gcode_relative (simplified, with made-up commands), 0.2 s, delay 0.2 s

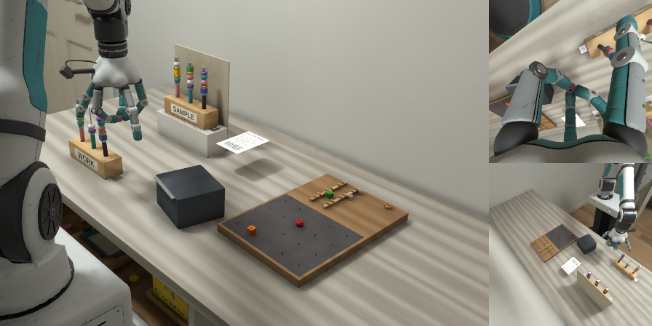R 459 381 166, 0 -1 -100, 99 15 0, 11, tips 0 -13 132, 95 -31 143, 8 11 131, -8 11 132, -89 -29 145. Base. Camera -111 -565 622, 64 62 -46, 71 -70 3

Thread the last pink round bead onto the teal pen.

G91 G1 X2.0 Y43.8 Z-1.2 A0.0 B0.1 C-2.6 S0.0
